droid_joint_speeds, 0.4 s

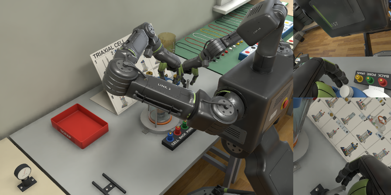R joints 90 55 -96 138 51 -71 70, 388 -131 103, 0 0 -100, 94 34 0, 21, tips 15 29 124, 24 65 126, 7 65 125, -10 40 66, -22 39 59. L joints 116 36 -103 103 147 -80 -78, 339 78 240, 0 2 -100, 76 65 1, 26, tips 14 -27 124, 24 -66 125, 7 -68 125, -10 -41 58, -22 -40 52. Torso joints 366. Base. Camera -288 909 965, 53 -59 -62, -74 -67 1

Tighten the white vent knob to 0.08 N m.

[0.01, 0.00, 0.01, 0.00, 0.02, 0.00, -0.01, 0.79, 0.000, 0.000, 0.000, 0.000, 0.000, 0.000, 0.000, 0.000, 0.000, 0.000, 0.000, 0.000, 0.000, 0.000, 0.000, 0.65, 0.41, -0.54, 0.71, -0.46, 1.20, 1.83, 0.72, 0.000, 0.000, 0.000, 0.000, -0.003, 0.000, -0.001, 0.002, 0.000, 0.000, 0.000, 0.008, 0.000, 0.001, 0.007, -0.005, 0.000, 0.000, 0.000]
